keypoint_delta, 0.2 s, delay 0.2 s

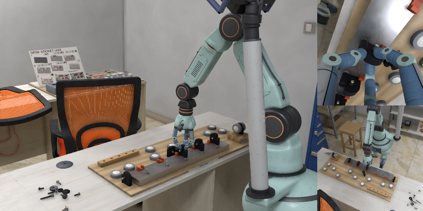R 120 652 1482, -3 100 0, -66 -2 75, 15, tips 0 -15 146, 14 7 147, -14 8 146. Base. Camera 748, 0 30 95, 100 -2 0

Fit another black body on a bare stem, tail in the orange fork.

R500501500502499497496499504t500498500i502501500m498501500 B500500500
